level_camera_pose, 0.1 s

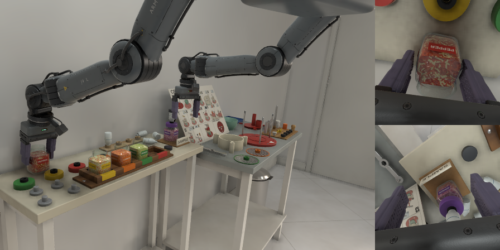R 10 258 1198, 0 100 0, -85 0 -53, 94. L -451 355 858, -17 98 12, -57 0 -82, 68. Base. Camera 1220, 2 24 97, 100 -7 0
R502564549500600500415500447094 L387589465483598512443500418068 B500500500

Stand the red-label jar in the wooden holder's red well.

L387589465483598512443500418028
